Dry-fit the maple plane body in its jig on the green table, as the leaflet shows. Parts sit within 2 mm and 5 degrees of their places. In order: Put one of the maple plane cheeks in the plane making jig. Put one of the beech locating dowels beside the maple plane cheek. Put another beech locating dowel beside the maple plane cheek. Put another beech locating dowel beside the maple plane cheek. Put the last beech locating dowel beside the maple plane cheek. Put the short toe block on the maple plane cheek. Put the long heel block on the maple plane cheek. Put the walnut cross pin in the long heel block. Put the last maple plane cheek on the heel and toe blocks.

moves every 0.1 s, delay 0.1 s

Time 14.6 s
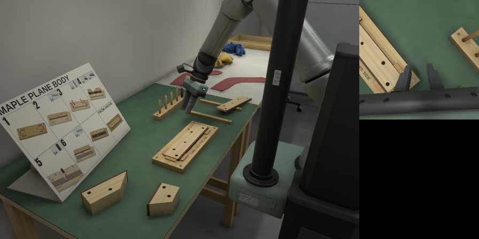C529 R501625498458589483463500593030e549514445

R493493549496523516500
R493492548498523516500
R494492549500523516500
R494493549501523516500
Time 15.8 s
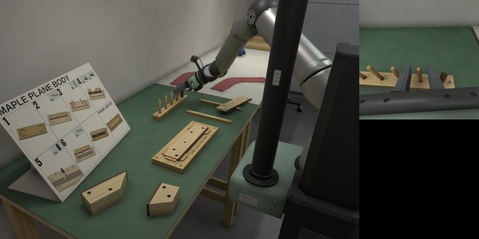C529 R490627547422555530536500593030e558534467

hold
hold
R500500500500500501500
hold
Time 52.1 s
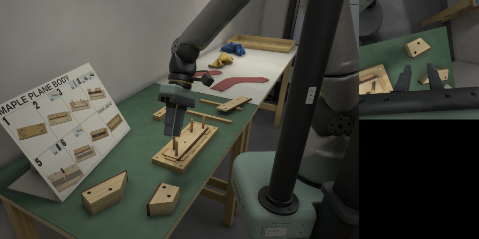C529 R491600404485587452445453431030e559487402

R503500516500505500500 B500500522
R504500515500504500500 B500500521
R504500514500504500500 B500500521
R503500514500504499500 B500500521
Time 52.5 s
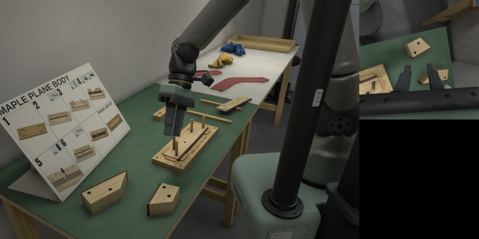C529 R491600404485587452445453431030e558487401

R503500513500504499500 B500500520
R503501513500504500500 B500500519
R503500513500504500500 B500500518
R503500512500504500500 B500500517
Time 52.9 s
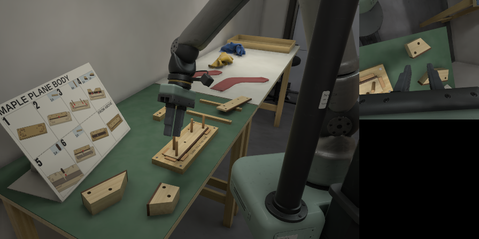C529 R491600404486587452444453431030e558487401

R503500512500503500500 B500500517
R503500511500503500500 B500500516
R502500510500503500500 B500500515
R502500510500503500500 B500500514
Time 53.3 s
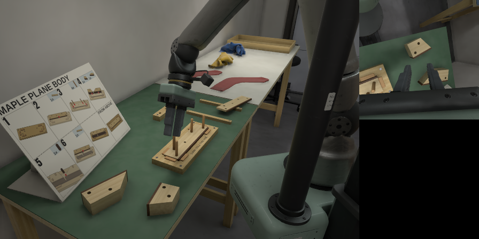C529 R491600404486587452444453431030e557487400

R502500509500503500500 B500500513
R502500508500502500500 B500500512
R502500508501502500500 B500500511
R501500507501502500500 B500500511
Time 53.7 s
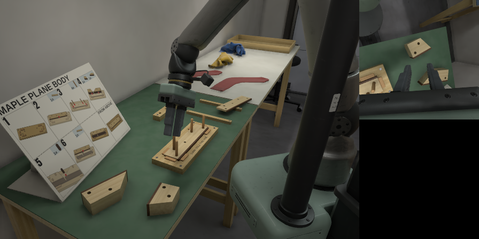C529 R491600404486587453444453431030e557487400

R501500506500502500500 B500500510
R501500506500502500500 B500500508
R501500505 B500500507
R501500504500501500500 B500500506
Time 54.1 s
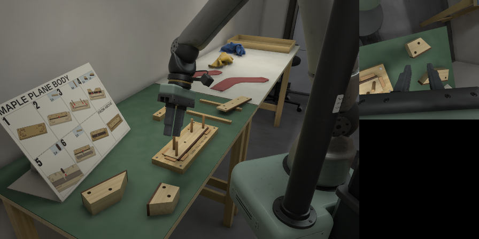C529 R491600404486587453445454431030e557487399

R501500503 B500500505
R501500503500501500500 B500500504
hold
R500500501 B500500501
hold
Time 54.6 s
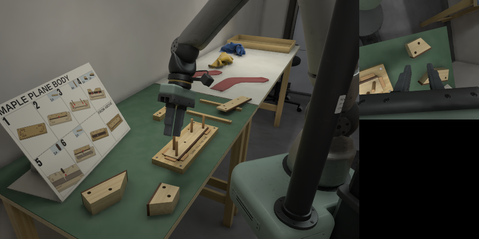C529 R491600404486587453444454431030e557487399

hold
R499504497503506498540
R498508494507513496540
R496512490509519496540
R495516488509525496521
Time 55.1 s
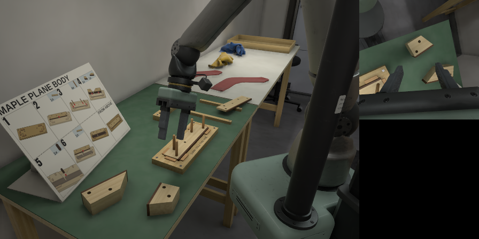C529 R490604401482591463431462439072e559486397

R495518486508528495500
R495518485508530494500
R496519485508530494500
R497520484507530493500
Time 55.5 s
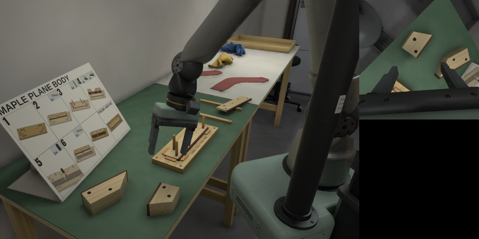C529 R488612395479597484407475472084e557487390

R497520485506531492500
R497521484505531492500e478512464
R498523484504529491500e475515463
R499525486503526491500e473517472
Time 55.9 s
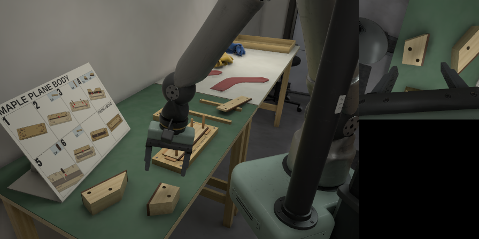C529 R487622388489599499402489515084e547492376

R500524492500518491500
R502520495498509492500
R501511498499504496500
hold
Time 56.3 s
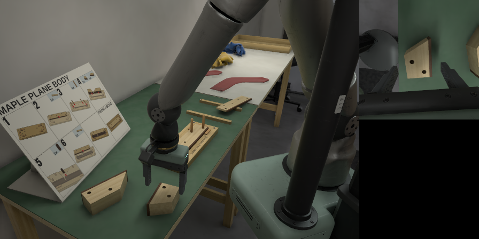C529 R487630385500600500406500533084e538498372

hold
hold
R500508500499500499500
R500515500
